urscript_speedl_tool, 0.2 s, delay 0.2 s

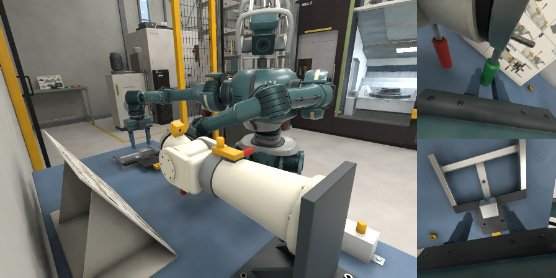R -320 324 942, 0 100 0, 76 0 65, 62. L -151 324 661, -56 51 -66, -83 -33 45, 22. Base. Camera 417, -1 32 95, 100 4 0

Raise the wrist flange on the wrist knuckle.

speedl(in_tool([0.000, 0.000, 0.000, 0.00, 0.00, 0.00]), a=5) # right
rq_move(112) # right
speedl(in_tool([0.052, 0.072, -0.051, -0.28, -0.23, -0.62]), a=5) # left
rq_move(218) # left
set_base([0.000, 0.000, 0.00])
